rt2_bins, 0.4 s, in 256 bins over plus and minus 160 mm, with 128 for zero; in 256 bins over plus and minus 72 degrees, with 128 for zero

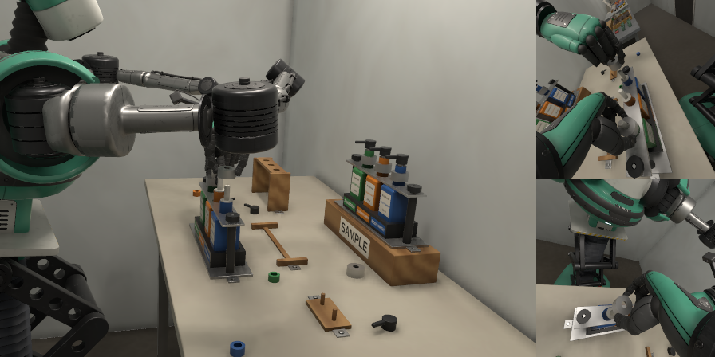R 413 -79 1012, -8 -9 -99, -74 67 0, 20, tips 15 23 124, 16 70 125, 6 45 62, -10 43 56, -22 42 51. L 449 65 951, -13 -1 -99, -5 100 -1, 19, tips 14 -24 124, 15 -70 125, 6 -45 63, -10 -43 56, -22 -42 51. Base. Camera -45 -1045 1293, 48 83 -27, 87 -49 6

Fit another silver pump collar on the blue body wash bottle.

0 129 128 124 128 128 128 243 128 128 128 128 128 128 128 128 128 128 128 128 128 128 128 128 128 128 128 128 128 245 128 128 128 128 128 128 128 128 128 128 128 128 128 128 128 128 128 128
